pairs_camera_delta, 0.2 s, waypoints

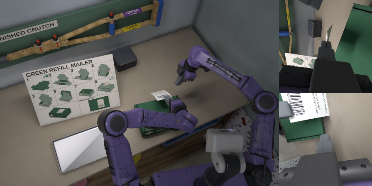R 193 -52 1368, -33 55 76, -28 -83 48, 0. L 136 27 1322, -30 -46 83, 9 86 51, 0. Base. Camera 2110, 7 -51 -85

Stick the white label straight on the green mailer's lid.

R: position x=+0 y=+0 z=+0 grip=+1 | L: position x=+20 y=+40 z=-2 rotation rx=-0.6 ry=+0.6 rz=+0.8 grip=-1 | base forward=+0 left=+0 turn_left=+0.0
